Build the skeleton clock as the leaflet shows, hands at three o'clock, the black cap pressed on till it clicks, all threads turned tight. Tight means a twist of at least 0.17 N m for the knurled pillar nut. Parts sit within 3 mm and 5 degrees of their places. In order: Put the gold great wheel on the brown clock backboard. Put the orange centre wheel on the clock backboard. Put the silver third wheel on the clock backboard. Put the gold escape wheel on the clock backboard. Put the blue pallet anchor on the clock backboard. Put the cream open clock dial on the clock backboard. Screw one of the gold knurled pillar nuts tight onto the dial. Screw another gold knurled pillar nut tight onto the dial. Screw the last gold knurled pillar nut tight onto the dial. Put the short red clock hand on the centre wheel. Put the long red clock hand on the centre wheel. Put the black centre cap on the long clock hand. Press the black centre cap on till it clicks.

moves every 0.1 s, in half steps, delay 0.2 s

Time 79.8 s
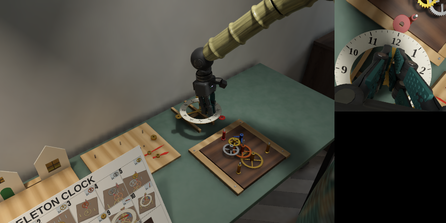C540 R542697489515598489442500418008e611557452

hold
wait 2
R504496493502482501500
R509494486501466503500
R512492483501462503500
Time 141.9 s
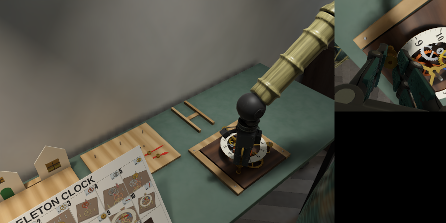C540 R565700427500600500525500597020e646558453

R500506500500466500500e494498500
R500508500500480500500
R500510500500502500500
R498506499502542501500e505516504
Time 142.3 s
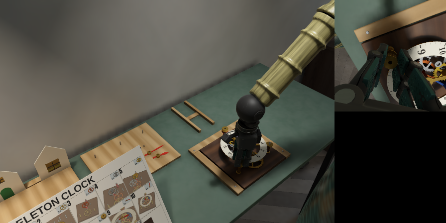C540 R564702427500600500500500600020e644557453

R498504499500582500500e522524505
R498504499500600500500e526530504
R498504499500602500500
R498504499500604500500e526528504
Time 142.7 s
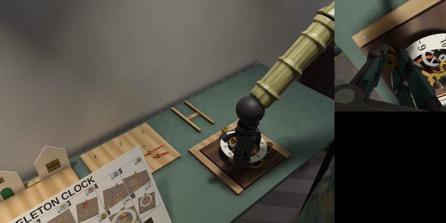C540 R565703427500600500525500597020e646560454

R498504499500606500500
R498504499500604500500e522530503
R498504499500604500500e522532503
R498504499500604500500e520530502
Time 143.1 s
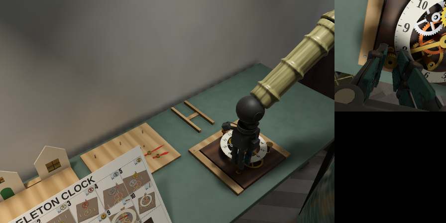C540 R565703427500600500586500552020e651565454

R498504499502604501500e516528501
R498504499500604500500e519532500
R498504499500604500500e521530500
R496504499500606500500
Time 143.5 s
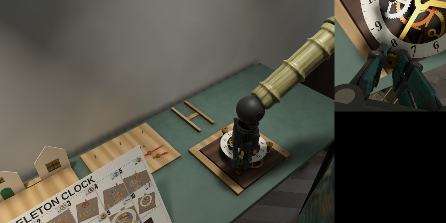C540 R565703427500600500597500477020e655571455

R496504499500606500500e516526501
R496504499500604500500
R496504499500604500500e513528500
R496504499500604500500e519530500
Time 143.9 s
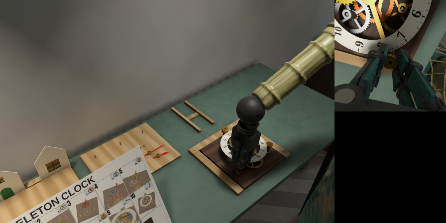C540 R565703427500600500553500415020e659576455

R496504499500604500504
R496502499500604500500e515528499
R496502499500606500500
R496502499499604502500
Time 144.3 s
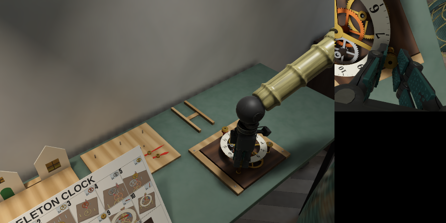C540 R565703427500600500479500402020e662581454

R496502499499604502500e511522497
R496502499500604500500e513528498
R496502499500604500500
R496502499500604500500e513522498
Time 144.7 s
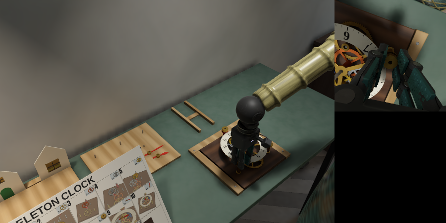C540 R565703427501600500416500445020e666586454

R496502499500604500500
R496502499502604501500e511524497
R496502499502604501500
R496502499500604500500
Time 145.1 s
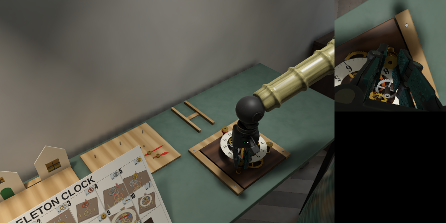C540 R565703427501600500402501520020e668590453

R496502499499578502500
R496502499499536502500
hold
Re503514499
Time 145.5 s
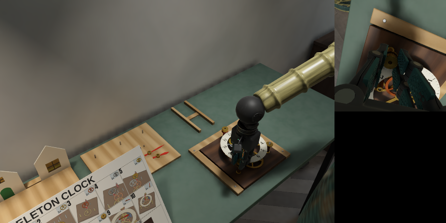C540 R565703427500600500437500578020e670593453

hold
R496502499500502500518
R496502499500488500500e502502501
R496502499499466502500
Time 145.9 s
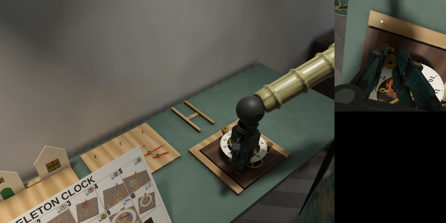C540 R565703427500600500440500580020e670594453

R498500499499438502500e497492501
R501498498500414500500
R500498500500402500500e489482503
R498500499500398500500
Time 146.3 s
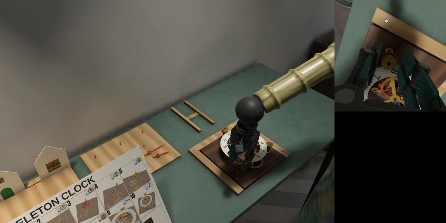C540 R564704427500600500421500562038e670594453

R498498499500400500500e489482503
R501498498500398500500
R501498498500398500500e493482502
R500500500500398500500
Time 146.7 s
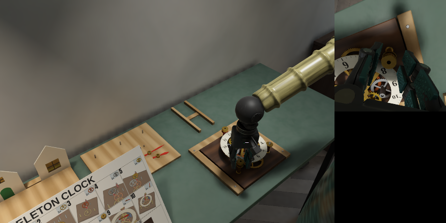C540 R564704427500600500400500491038e667589454

R500500500500398500500
R498498499500400500500e489480503
R501498498500400500500
R500500500500398500500e487480502
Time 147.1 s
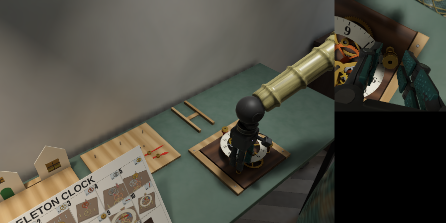C540 R565704427500600500436500423038e664584454

R500500500500398500500
R498498499500396500500e487476502
R499498497500398500500
R500498500500398500500e481478500
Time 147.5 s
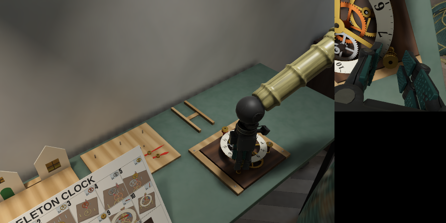C540 R565704427500600500497500400038e662580455

R500500500500398500500
R500500500500398500500e481476500
R500498500500398500500e485480499
R501498498500398500500
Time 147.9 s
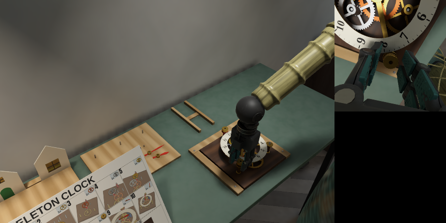C540 R565704427500600500575500434038e658574455

R499498497500398500500e481476500
R498500499500398500500
R500500500500400500500e482476498
R500498500500398500500e480478498
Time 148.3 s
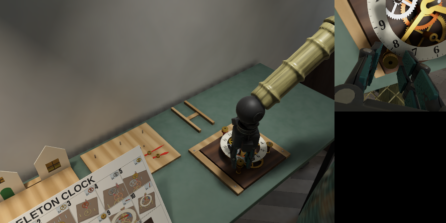C540 R565703427500600500600500507038e654569455

R501498498498398499500e480476498
R500498500500398500500
R498500499500398500500e478476497
R500498500500398500500
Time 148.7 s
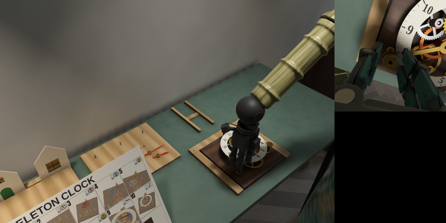C540 R565703427500600500567500575038e649564454

R500500500500410500500e480478498
R500500500500432500476
R500500500500486500500
R500498500500552500500e518514502
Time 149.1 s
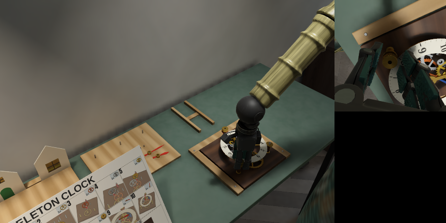C540 R565703427500600500499500600038e644558453

R499498497500594500500e526528504
R498498499500604500500e526528504
R498498499500604500500e522526503
R498498499500604500492e525526502
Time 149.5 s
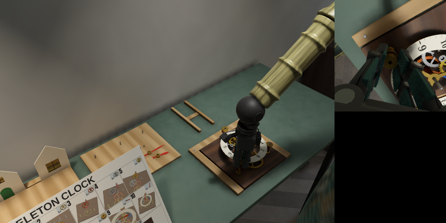C540 R565703427500600500525500597021e646560454

R498498499500604500500e525526502
R498498499500604500500e523526501
R498498499500606500500e521526500
R498498499501606498500e518524502
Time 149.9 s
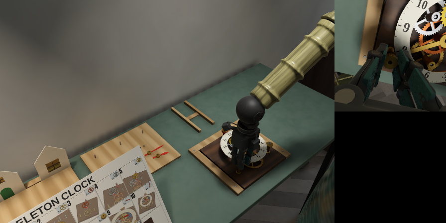C540 R565703427500600500586500551021e651566454

R498498499501604498500e516526501
R498498499501604498500
R498498499500604500500e517524499
R498498499501604498500e521526500
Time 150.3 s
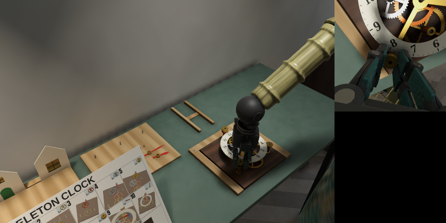C540 R565703427500600500599500483021e656572455

R498498499501606498500
R498498499500606500500e515522499
R496498499500604500500e515526499
R496498499500604500500
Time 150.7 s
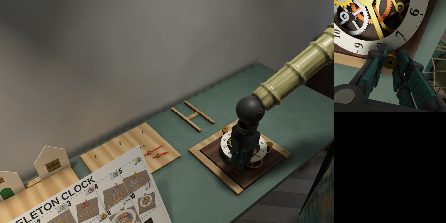C540 R565703427500600500548500413021e660577455

R496498499500604500500e515524499
R496498499501604498500
R496498499500604500500e513524498
R496498499500606500500
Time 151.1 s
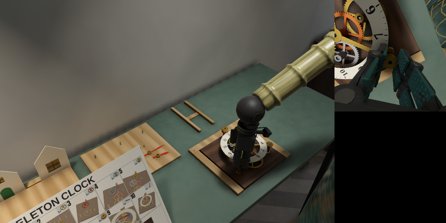C540 R565703427500600500472500404021e663582454

R496498499500606500500e513520498
R496498499500604500500e511522497
R496498499500602500500e516524497
R496498499500604500500
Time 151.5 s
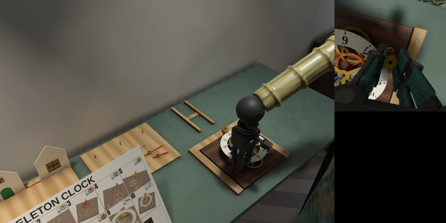C540 R565703427500600500411500454021e666587454

R496498499501606498500e509520499
R496498499501606498500
R496498499500604500500e507518498
R496498499500590500500
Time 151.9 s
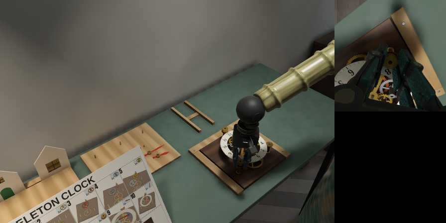C540 R565704427500600500402500521021e669591453

R496498499500552500500
hold
hold
R496498499500478500517e498504499
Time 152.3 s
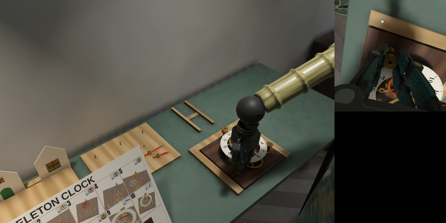C540 R565704427500600500439500579021e670594453

R496498499500452500500
R496498499500426500500
R498500499500406500500e491482503
R501500498500398500500
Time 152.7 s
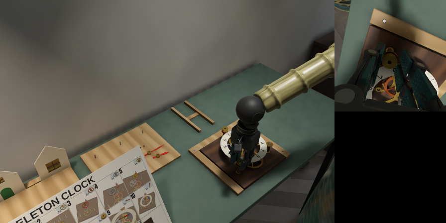C540 R565703427500600500428500570038e670594453

R501500498500398500500e491480503
R500498500500398500500
R500500500500398500500e487482502
R501500498500398500500
